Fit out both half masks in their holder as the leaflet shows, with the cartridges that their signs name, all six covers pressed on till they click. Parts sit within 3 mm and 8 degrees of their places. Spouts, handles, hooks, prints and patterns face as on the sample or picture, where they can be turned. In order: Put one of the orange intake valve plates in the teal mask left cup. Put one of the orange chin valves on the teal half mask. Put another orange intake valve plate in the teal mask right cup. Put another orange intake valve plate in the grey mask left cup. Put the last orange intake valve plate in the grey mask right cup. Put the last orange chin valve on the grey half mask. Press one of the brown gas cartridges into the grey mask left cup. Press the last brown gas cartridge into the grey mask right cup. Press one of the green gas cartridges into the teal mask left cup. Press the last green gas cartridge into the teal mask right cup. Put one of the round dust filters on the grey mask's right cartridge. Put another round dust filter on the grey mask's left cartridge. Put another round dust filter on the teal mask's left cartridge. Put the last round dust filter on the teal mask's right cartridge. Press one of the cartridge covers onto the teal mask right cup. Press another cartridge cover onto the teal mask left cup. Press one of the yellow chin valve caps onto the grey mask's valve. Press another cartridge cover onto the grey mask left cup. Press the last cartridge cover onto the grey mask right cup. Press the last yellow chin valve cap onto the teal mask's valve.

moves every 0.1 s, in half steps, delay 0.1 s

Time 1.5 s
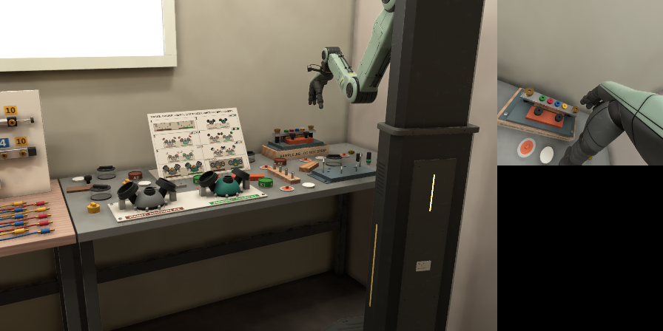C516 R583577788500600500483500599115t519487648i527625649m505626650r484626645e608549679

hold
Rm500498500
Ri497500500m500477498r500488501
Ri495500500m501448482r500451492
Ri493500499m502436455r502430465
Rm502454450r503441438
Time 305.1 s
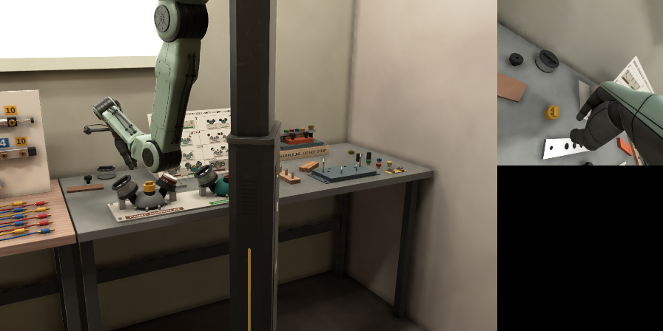C516 R389619672525597495508503600010t520536649i521577650m508552590r487549580e434587585

B509499474
R498500498 B505500483
B502500491
hold
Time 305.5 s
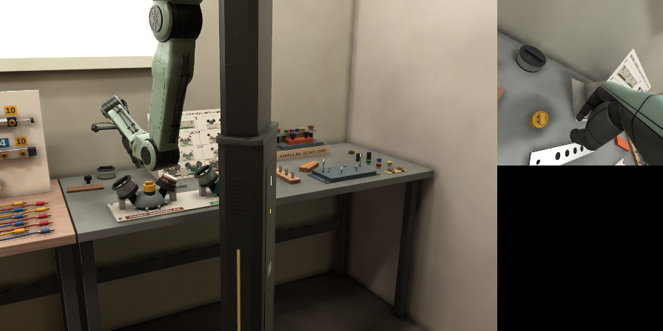C516 R395619680525597493517503598010t520536649i521577650m508552590r487549580e432587590

hold
hold
R498500502
R490492506t500498500i500502500
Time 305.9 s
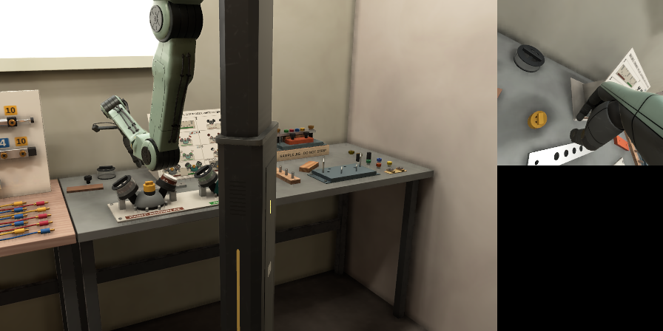C516 R395619680524597493517503598010t520536649i521577650m508552590r487549580e432587590

R481486513
R461488526500498504500i500501500
R442494541500494508500
R428500553501490512500
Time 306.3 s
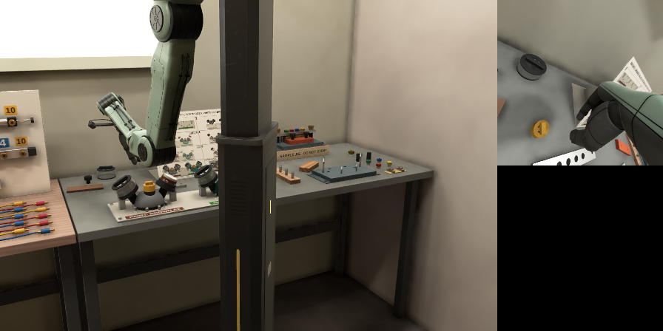C516 R389617685523597494516503599012t519534649i521578650m508552590r487549580e429586594

R421502562503486516500
R419502564503484518500
R417504562505484520500
R417506562505484522500
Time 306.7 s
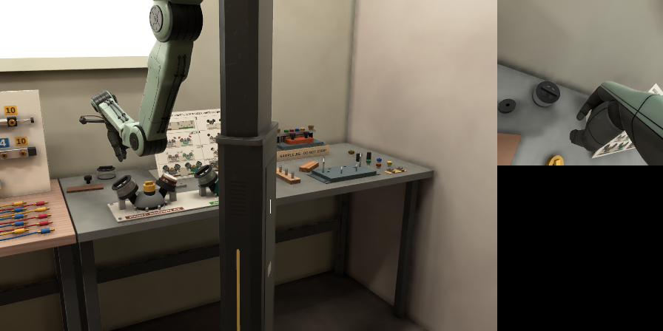C516 R371617698513599496505503600012t520534649i521578650m508552590r487549580e421580604

R419508562505484520500
R430512555505488514500
R444520543504494510500
R465526526
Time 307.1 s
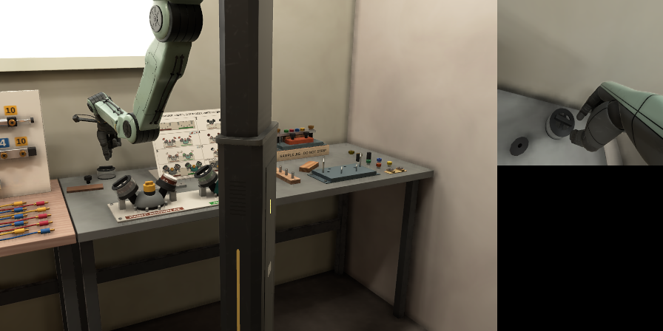C516 R354620711502600499495501600012t520534649i521578650m508552590r487549580e413572614

R484524511
R496514504
hold
hold
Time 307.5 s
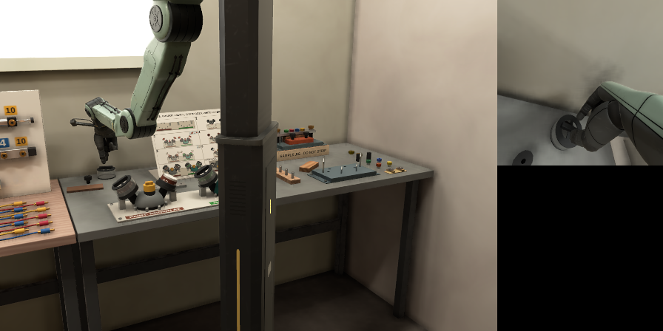C516 R350624713500600500495500600012t520534649i521578650m508552590r487549580e411568617

hold
R502510500
R502520500
R502526500
